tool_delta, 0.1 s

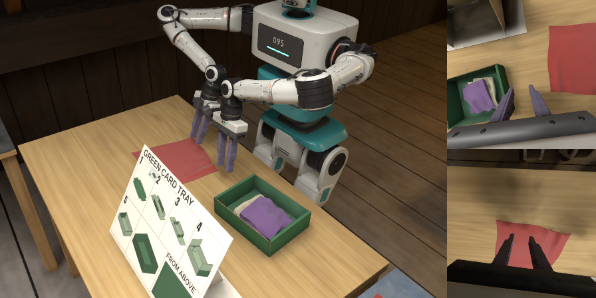R -104 866 1251, -30 94 -17, 49 0 -87, 40. L 4 817 1023, -10 97 -20, -56 11 82, 40. Base. Camera 920, 0 59 81, 100 0 0

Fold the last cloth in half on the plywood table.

R504474503500500500500 L490533504494507502500 B500500500
